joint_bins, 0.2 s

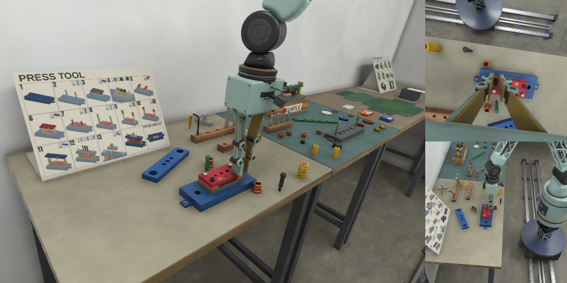R joints 2 27 124 0 29 -157, 632 -22 929, 0 0 -100, 44 90 0, 16. Torso joints 73. Base. Camera 491 623 1292, 31 -85 -42, -92 -38 10

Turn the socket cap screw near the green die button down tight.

130 128 128 128 128 126 24 128 128 128 128
